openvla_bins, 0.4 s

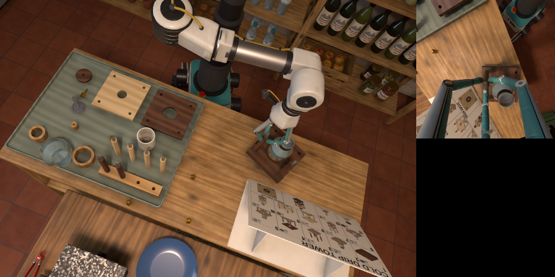R 189 -3 996, -18 39 90, 95 -16 26, 14, tips 0 -13 200, 12 7 199, -12 6 199. Base. Camera 1037, 15 -38 -91

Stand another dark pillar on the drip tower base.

128 129 132 128 128 128 0 128 128 128 128 128 128 128 128 128 128 128 128
